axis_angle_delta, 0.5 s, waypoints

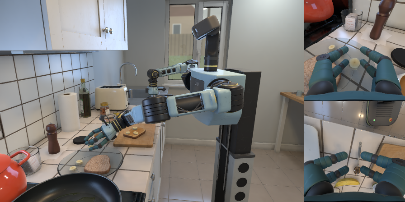R 282 -419 113, 0 0 -100, 0 100 0, 24, tips 19 -20 109, 19 20 109, -19 20 109, -19 -20 109. L 634 37 67, 86 25 -45, 27 -96 0, 26, tips 19 21 131, 19 -21 131, -19 -22 131, -19 22 132. Base. Camera 428 892 489, -10 -96 -25, -99 11 0

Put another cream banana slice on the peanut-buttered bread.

right position: 0.0 0.0 0.0; gripper: 2.4; thumb: 0.0 0.0 0.0; index: 0.0 0.0 0.0; middle: 0.0 0.1 0.0; ring: 0.0 0.0 0.0
left position: -9.9 -10.1 1.0; rotation: -0.15 0.72 -0.68 8.1; gripper: 2.6; thumb: 0.0 0.1 0.0; index: 0.0 0.0 0.0; middle: 0.0 0.2 0.0; ring: 0.0 -0.3 -0.1
base: 0.0 0.0 0.0
